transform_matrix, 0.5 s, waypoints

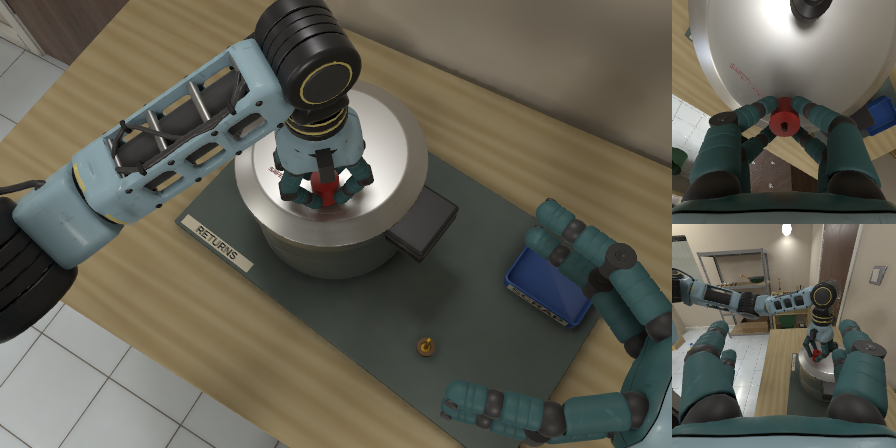R 476 -90 436, -1 100 -7, 100 1 -4, 112, tips 19 -66 131, 19 66 131, -19 66 131, -19 -66 131. L 588 133 212, 0 0 -100, 67 -74 0, 13, tips 18 15 131, 19 -14 131, -19 -14 131, -19 15 131. Base. Camera 344 -61 807, 32 24 -92, 52 -86 -5
right matrix: 0.043 0.999 -0.009 0.476 0.070 0.006 0.998 -0.090 0.997 -0.043 -0.070 0.436; gripper: 0.112; thumb: 0.019 -0.066 0.131; index: 0.019 0.066 0.131; middle: -0.019 0.066 0.131; ring: -0.019 -0.066 0.131
left matrix: 0.742 0.670 -0.003 0.588 0.670 -0.742 0.000 0.133 -0.002 -0.003 -1.000 0.212; gripper: 0.013; thumb: 0.018 0.015 0.131; index: 0.019 -0.014 0.131; middle: -0.019 -0.014 0.131; ring: -0.019 0.015 0.131
base: 0.000 0.000 0.000

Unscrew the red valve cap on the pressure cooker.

right matrix: 0.042 0.999 -0.009 0.476 0.071 0.006 0.997 -0.090 0.997 -0.042 -0.070 0.436
left matrix: 0.742 0.670 -0.003 0.588 0.670 -0.742 0.001 0.133 -0.002 -0.003 -1.000 0.212; gripper: 0.000; thumb: 0.019 0.006 0.128; index: 0.019 0.001 0.126; middle: -0.019 0.004 0.126; ring: -0.019 -0.001 0.126
